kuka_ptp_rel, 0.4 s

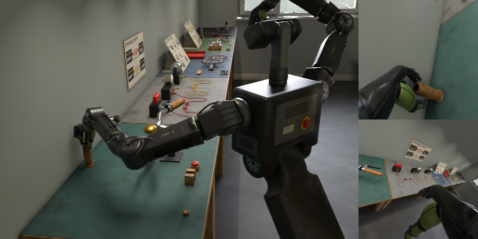R joints -12 133 57 87 117 -91 33, 405 -279 517, 0 0 -100, 100 0 0, 96, tips 15 -12 123, 21 106 124, 4 106 125, -13 107 122, -28 104 102. L joints 50 59 -35 71 58 -55 -6, 606 518 99, 16 18 -97, -99 7 -15, 49, tips 15 -15 125, 23 -79 125, 6 -79 125, -10 -40 66, -22 -39 59. Torso joints 429. Base. Camera -789 922 765, 78 -50 -37, -55 -84 -4

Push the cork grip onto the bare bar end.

L: PTP_REL {A1 -0.49, A2 -0.32, A3 -0.08, A4 -0.53, A5 -0.11, A6 0.80, A7 -0.19}
L: GRIP(47.9)
L: SET_thumb({thumb_x -0.1, thumb_y -3.1, thumb_z 0.0})
L: SET_index({index_x 0.0, index_y 2.6, index_z 0.0})
L: SET_middle({middle_x 0.0, middle_y 2.5, middle_z 0.0})
